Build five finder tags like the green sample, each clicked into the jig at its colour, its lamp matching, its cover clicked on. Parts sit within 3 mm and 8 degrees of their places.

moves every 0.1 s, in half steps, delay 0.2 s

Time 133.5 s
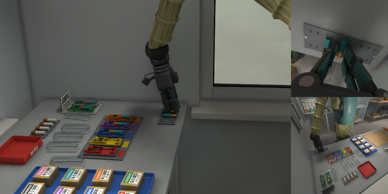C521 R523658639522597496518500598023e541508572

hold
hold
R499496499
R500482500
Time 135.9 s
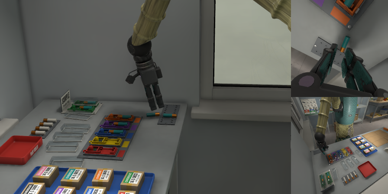C521 R507652636523597502491500600023e536507565

hold
R501500499500500500500
R500500500
R500506500500498500500
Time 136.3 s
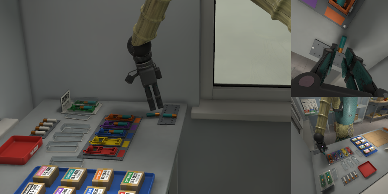C521 R507653637523597502493500600023e536508565

R497514500501496499500e497510508
R497524500501496499500e495516510
R499526501e492520509
R503522500500498500500e495514507
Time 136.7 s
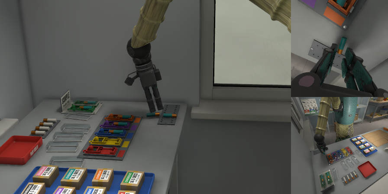C521 R506656637523597503491499600023e536510567

R503512500e498508504
R504506499e500504503
R501502499500500500477e499502501
hold
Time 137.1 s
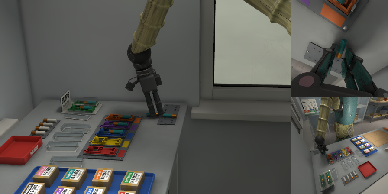C521 R507659637523597503490500600023e535512568

hold
hold
R499496499
R500482500
R500462500
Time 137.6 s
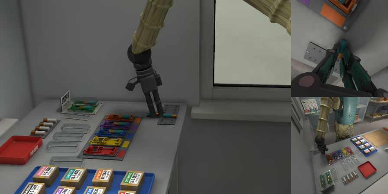C521 R507659637523597503490500600013e535512568

R498440494500494500500
R494430487500484500500
R483448472500462500500
R469474456500436500500e513464472
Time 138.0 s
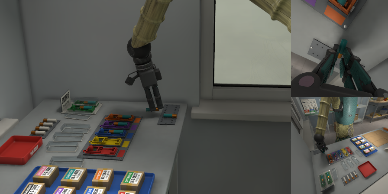C521 R506648636523597504484500599013e538504564

R457492442500416497500e510468472
R453498435500404500500
R452498431500400500500
R450498432499400501500
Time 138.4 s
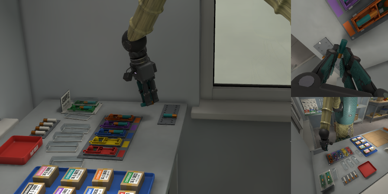C521 R498645624517597516431500573013e541496558

R450498432499402501500e525476501
R450500432499402501500e530480513
R450500429500400500500e531484523
R450500429500400500500
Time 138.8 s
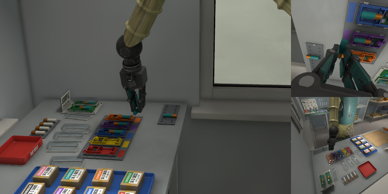C521 R488645611504597523401500515013e545491556

R452498431499400501500
R452500431497400500500
R452502431497402500500e546524582
R454508434499404501500e544540592
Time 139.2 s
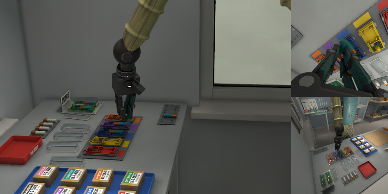C521 R477645596487597519419500442013e552491565

R462524445499420501500
R471538459497440500500
R482540476497466500500
R493530493499486501500
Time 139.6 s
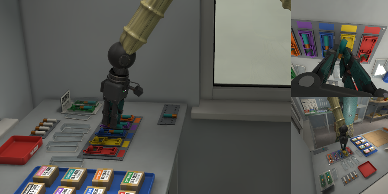C521 R467649581478597505476500403013e556501581

R501516499
hold
hold
hold
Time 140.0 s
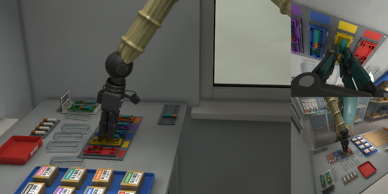C521 R466654580477597503483499402013e555504583

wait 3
R501500501
hold
hold
R500500497
hold
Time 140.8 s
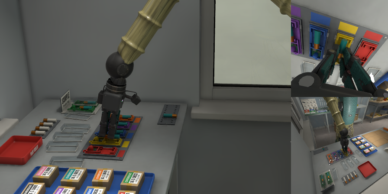C521 R466654581477597503482499402013e555504583

R499504499
R499508499
R499510499
R499510499
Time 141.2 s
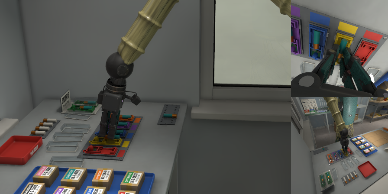C521 R466654580478597503482499402013e554505583

R499510499
R500510500
R500510500
R500508500
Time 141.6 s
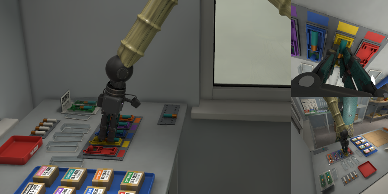C521 R466657580477597503482499402013e553506582

R500500500
hold
hold
hold
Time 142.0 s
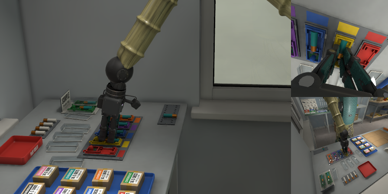C521 R466657580477597503482499402013e553506582

hold
hold
R501500499500500500510
hold
hold
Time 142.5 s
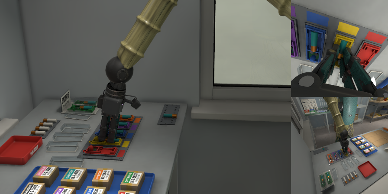C521 R466657580478597503482499402022e553506582

hold
R499490499
R499472499
R505456506
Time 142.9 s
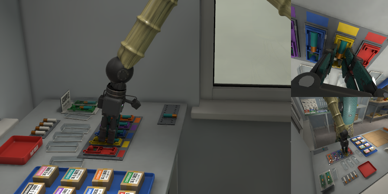C521 R466656580478597503482499402023e553506582

R517446517
R536452535
R560474559e570486539
R578492578501502499500e581496551
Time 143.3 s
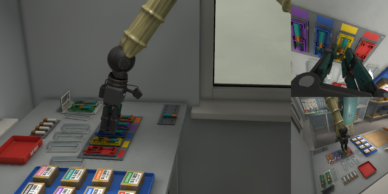C521 R470647584477597504482500402023e562500585

R587500586
R590500589
R591500587
R591498590e605514551
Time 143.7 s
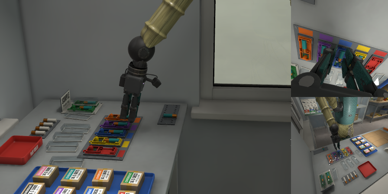C521 R491646605477597504482500402023e581500597

R592500592500502500500e609520550
R588506587e598524541
R578520575e576528534
R560530559e551528527
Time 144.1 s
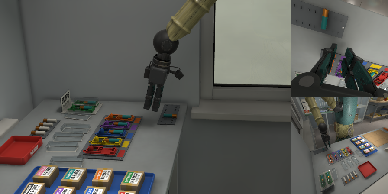C521 R510647624477597503481499402023e605504607

R536530538e520520517
R516522518e501512507
R504510504e493502501
Re495498497
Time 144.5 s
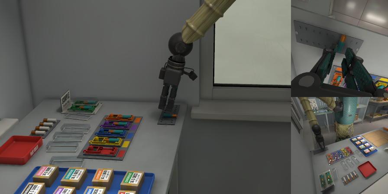C521 R517653631477597503481499402023e612509612

hold
hold
R499504499
R500512497
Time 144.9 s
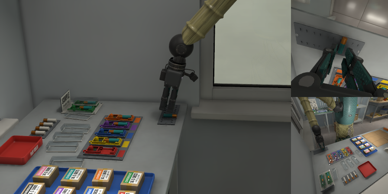C521 R518653631477597504481500402023e612509612

R500518497
R500520497
R500516497e487508504
R500510497e493506504
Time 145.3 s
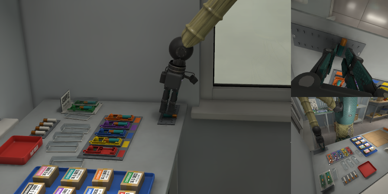C521 R518657630478597504481500402024e609510612

R501506499e496504501
R500502500501500499477e499502501
Re500502500
R499498499500500500500
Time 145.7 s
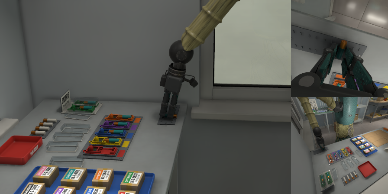C521 R518659630478597504481500402017e608511613

hold
R500496497
R501482499
R500464497500502500500
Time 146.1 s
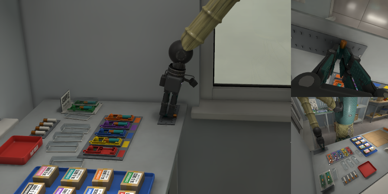C521 R518658630478597504481500402013e608511613

R498444494500506500500
R492436488500514500500
R480452475500532500500e459440454
R471478461500550500500e414438440
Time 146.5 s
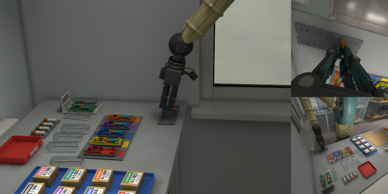C521 R517648629478597505476500403013e611504609

R466494456500558497500e387440424
R467498454499560499500
R467498454500560500500
R466498453500562500500
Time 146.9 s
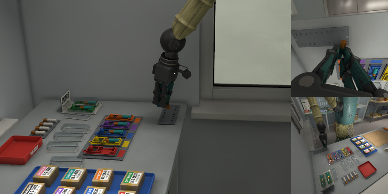C521 R510645621483598514438500421013e588491592

R462500448500566500500
R461500444500572500500e387486391
R457500439500580500500e394496390
R451500433500590500500e399506389
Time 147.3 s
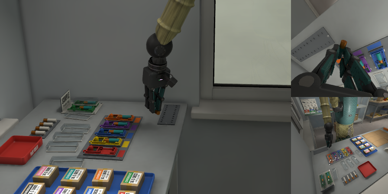C521 R502645610491597521408500461013e562485568

R449500428500594500500e407512393
R448500426500596500500e419518400
R449500428500596500500e429524411
R447500429500596500500e438528419
